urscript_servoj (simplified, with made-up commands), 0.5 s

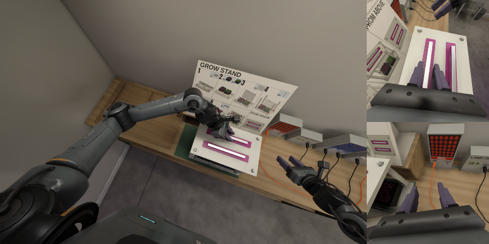R joints 73 95 -112 117 -8 -8 -103, 437 -429 205, 66 24 -71, 34 -94 0, 50. L joints 53 16 -65 93 -61 -14 -126, 443 -138 248, 0 -71 -71, -100 0 0, 26. Torso joints 769. Base. Head 20 69. Camera 212 19 854, 34 12 -93, 34 -94 0
right: servoj([1.2698, 1.6556, -1.9601, 2.0370, -0.1330, -0.1435, -1.8041])
right: rq_move(120)
left: servoj([0.9227, 0.2793, -1.1281, 1.6155, -1.0676, -0.2390, -2.1991])
left: rq_move(184)
set_torso([0.769])
set_base([0.000, 0.000, 0.0000])
set_head([0.3500, 1.1990])

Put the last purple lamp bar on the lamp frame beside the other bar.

right: servoj([1.2722, 1.6593, -1.9568, 2.0402, -0.1389, -0.1434, -1.8030])
left: servoj([0.9761, 0.4545, -0.9979, 1.8251, -1.2209, -0.1358, -2.0622])
left: rq_move(92)
set_torso([0.767])
set_base([0.000, 0.000, 0.0001])
